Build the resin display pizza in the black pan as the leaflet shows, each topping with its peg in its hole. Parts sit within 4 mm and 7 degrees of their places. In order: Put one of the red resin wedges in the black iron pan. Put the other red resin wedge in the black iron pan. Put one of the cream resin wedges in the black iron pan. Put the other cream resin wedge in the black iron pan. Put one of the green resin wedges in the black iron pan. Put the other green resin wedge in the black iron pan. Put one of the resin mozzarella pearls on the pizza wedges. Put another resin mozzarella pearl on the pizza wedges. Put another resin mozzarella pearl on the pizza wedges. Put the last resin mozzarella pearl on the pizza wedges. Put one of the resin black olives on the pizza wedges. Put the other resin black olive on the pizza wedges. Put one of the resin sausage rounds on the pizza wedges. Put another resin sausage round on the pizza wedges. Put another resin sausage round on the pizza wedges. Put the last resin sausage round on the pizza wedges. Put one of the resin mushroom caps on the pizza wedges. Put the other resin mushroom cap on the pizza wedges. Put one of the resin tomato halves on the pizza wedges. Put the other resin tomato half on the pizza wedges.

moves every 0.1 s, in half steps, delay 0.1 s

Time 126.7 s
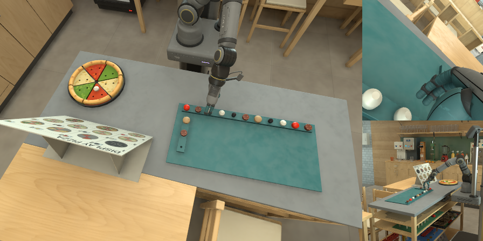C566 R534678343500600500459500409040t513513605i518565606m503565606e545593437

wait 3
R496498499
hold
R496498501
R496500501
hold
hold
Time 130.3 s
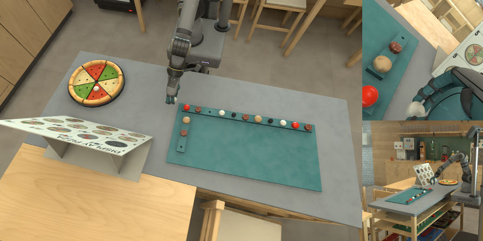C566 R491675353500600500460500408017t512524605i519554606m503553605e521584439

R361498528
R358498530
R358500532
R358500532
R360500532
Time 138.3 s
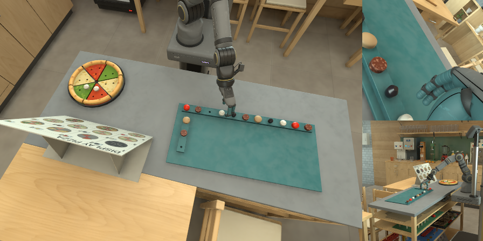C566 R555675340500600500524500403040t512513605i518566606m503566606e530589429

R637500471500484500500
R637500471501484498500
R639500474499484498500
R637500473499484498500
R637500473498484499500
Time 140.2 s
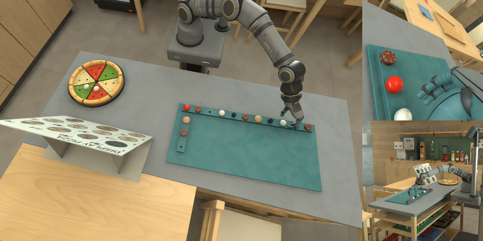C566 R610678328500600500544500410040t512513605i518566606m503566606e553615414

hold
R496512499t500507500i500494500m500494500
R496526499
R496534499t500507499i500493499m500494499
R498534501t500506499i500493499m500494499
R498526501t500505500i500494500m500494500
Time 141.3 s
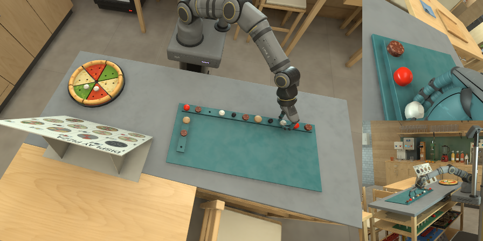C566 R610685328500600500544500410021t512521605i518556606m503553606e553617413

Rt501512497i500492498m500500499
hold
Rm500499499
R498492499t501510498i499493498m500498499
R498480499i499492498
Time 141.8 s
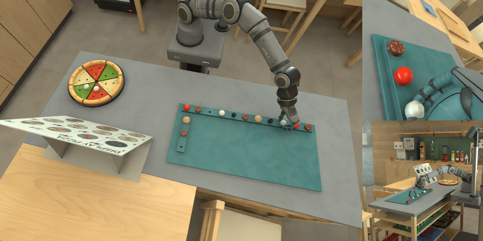C566 R610685328500600501544501410018t512523604i518555606m503553605e553617413

R491464502
R479450507t502510498
R452448515
R416458526t502511497i500491497
R386472536
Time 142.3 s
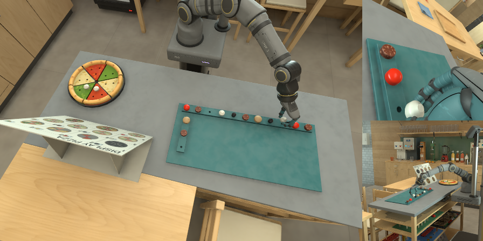C566 R604677330500600500544500410018t512524605i518555606m503553605e549608416

R367486541t501512496i499490497m501497499
R362494544t502513496i499489497
R360498545
R360500545
R360500545
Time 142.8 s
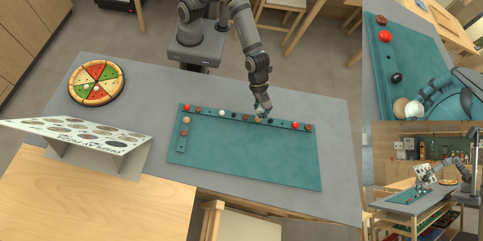C566 R576675339500600500544500410017t512524604i518555606m504552605e532592425

R360500545
R361500543
R361498543
R359498542
R359500542
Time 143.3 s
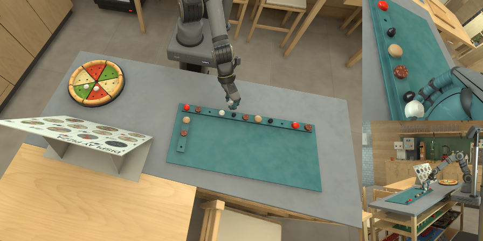C566 R548675349500600500544500410017t512524604i518555606m504552605e516585434

R361500543
R361500543
R361500543
R361500543
R361500543
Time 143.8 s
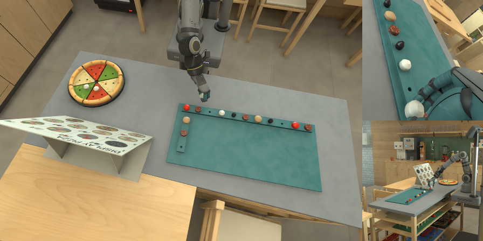C566 R519675358500600500544500410017t512524604i518555606m504552605e511582443

R362500544
R361500541
R363500542
R363500542
R361500543
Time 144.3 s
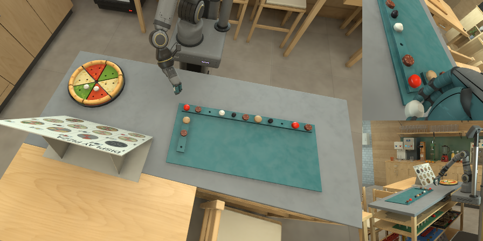C566 R491675367500600500544500410017t512524604i518555606m504552605e506582445

R361500543
R361500543
R362500544e457516469
R362500544
R362500544
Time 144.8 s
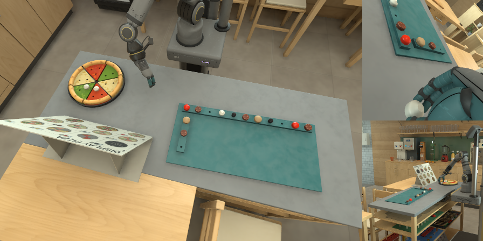C566 R462675376500600500544500410017t512524604i518555606m504552605e498585440

R361500543
R361500543
R362502544
R362502544
R365502542
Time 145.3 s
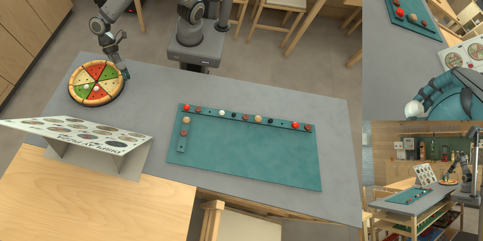C566 R433675386500600500544500410017t512524604i518555606m504552605e483592434

R365504542
R379512538
R401524532
R431526522
hold
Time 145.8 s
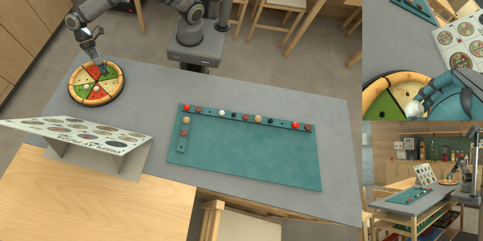C566 R411677393500600500544500410017t512524604i518555606m504552605e469603433

Rt503513497m500498500
R498502499
hold
hold
hold
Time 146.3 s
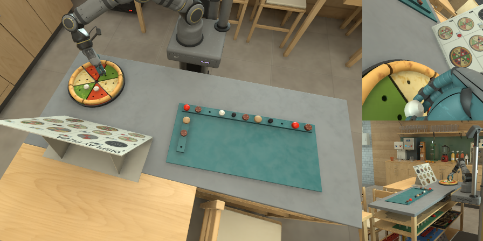C566 R408679394500600500544500410017t513524605i518555606m504552605e466607433

hold
hold
R502500499
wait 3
R500500500
hold
R500502500
R498512499498500499500
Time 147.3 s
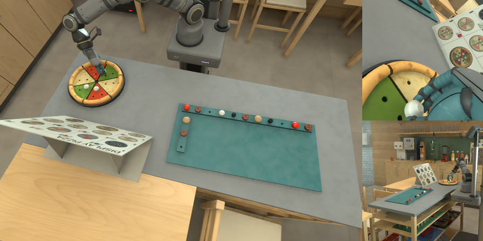C566 R408679394500600500544500410017t513524605i518555606m504552605e466607433

R498524501
R498528501
R498526501
R500520500
R500516500
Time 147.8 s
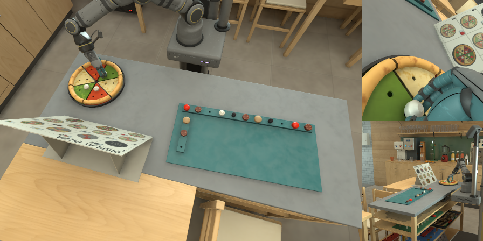C566 R408683394500600499544499410017t513524605i518555606m504552605e465609433

R500512500
R498508499
hold
R498502499
hold
hold
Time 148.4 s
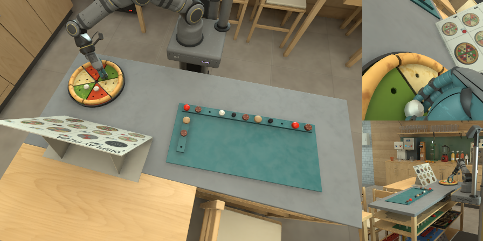C566 R408685394500600499544499410017t513524605i518555606m504552605e464610433

Rt500506498i499494498m500499499
R500500500t499500500i500499500m500499500
Rt500499500i500501500m500501500
R500496500t500499500i500502500m500502500
R500490500t500498500i500502500m500503500
R500480500t500497500i500503500m500504500
R501464498t500492500i500507500m500509500
R505454497t500492500i500508500m500511500
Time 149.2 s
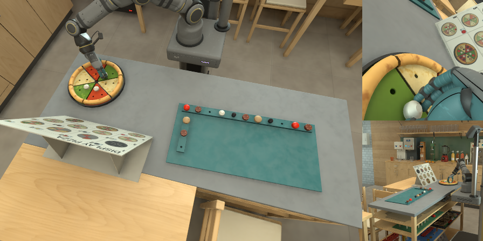C566 R408684394500600499544499410023t513521605i518558606m504555605e464609433

R521454492
R547460482
R579474471
R605486460
R622496454
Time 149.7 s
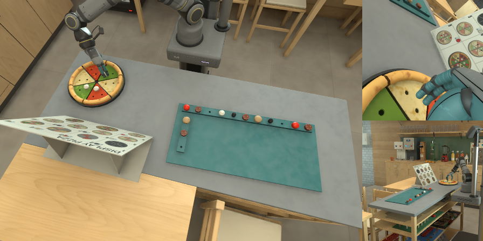C566 R416676391500600499544500410040t513513605i518566606m504566605e473599433

R628498452i499500499
R628500452
R628500452
R628500452
R628498452
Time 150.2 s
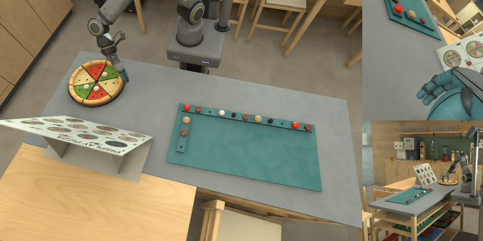C566 R442676381500600499544500410040t513513605i517566605m504566605e489589436

R628498452
R628500454
R628500454
R630500452
R628500452
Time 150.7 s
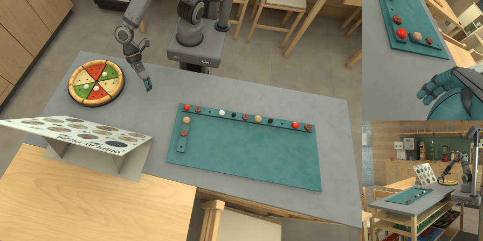C566 R469676370500600500544500410041t513513605i517566605m504566605e500584440

R628500452
R626500453
R628498454
R628498452
R628498452
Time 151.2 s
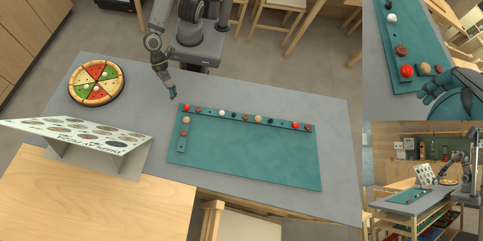C566 R493676361500600500544500410041t513513605i517566605m504566605e505583441

R628500452
R628500452
R628500452
R628498452
R626500453
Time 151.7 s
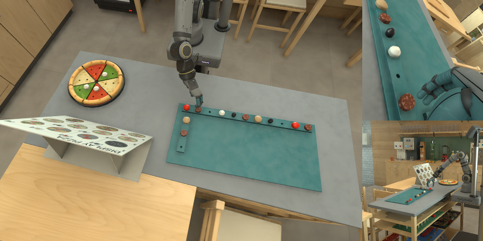C566 R520676351500600500544500410041t513513605i517566605m504566605e510584437

R622502454
R605508460
R584512468
R551510481
R526506491
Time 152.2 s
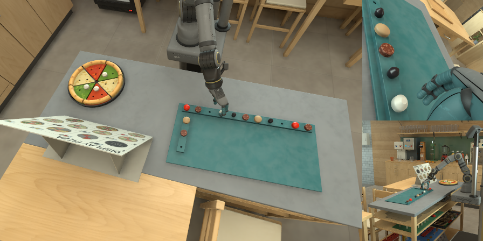C566 R543677342500600500544500410041t513513605i517566605m504566605e516587428

hold
hold
hold
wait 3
R496498501
hold
